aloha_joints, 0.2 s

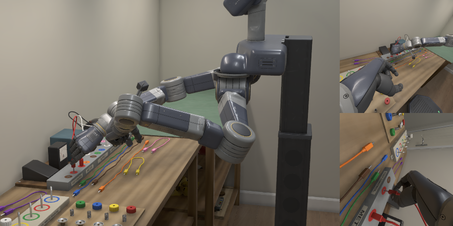R joints -17 76 -87 41 52 -31 -26, 645 218 79, 68 -8 -72, 9 100 -2, 1, tips 16 35 124, 16 57 124, 7 45 63, -10 43 56, -22 42 51. L joints 95 75 -66 75 125 -100 -15, 357 419 241, -24 -67 -70, -94 34 0, 13, tips 15 -27 125, 15 -67 125, 6 -43 74, -10 -40 66, -21 -39 59. Torso joints 590. Base. Camera -113 1830 681, 24 -94 -24, -97 -24 0
[1.651, 1.312, -1.150, 1.311, 2.189, -1.738, -0.269, 0.14, 0.015, -0.027, 0.125, 0.015, -0.067, 0.125, 0.006, -0.043, 0.074, -0.010, -0.040, 0.066, -0.021, -0.039, 0.059, -0.292, 1.318, -1.515, 0.721, 0.899, -0.547, -0.448, 0.01, 0.016, 0.035, 0.124, 0.016, 0.057, 0.124, 0.007, 0.045, 0.063, -0.010, 0.043, 0.056, -0.022, 0.042, 0.051, 0.590, 0.000, 0.000, 0.000]

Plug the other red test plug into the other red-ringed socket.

[1.651, 1.312, -1.150, 1.311, 2.189, -1.738, -0.269, 0.14, 0.016, -0.027, 0.124, 0.015, -0.067, 0.125, 0.006, -0.043, 0.074, -0.010, -0.041, 0.065, -0.022, -0.039, 0.060, -0.294, 1.310, -1.516, 0.716, 0.893, -0.539, -0.447, 0.00, 0.017, 0.047, 0.120, 0.018, 0.046, 0.120, 0.007, 0.045, 0.063, -0.010, 0.043, 0.056, -0.021, 0.042, 0.051, 0.590, 0.000, 0.000, 0.000]
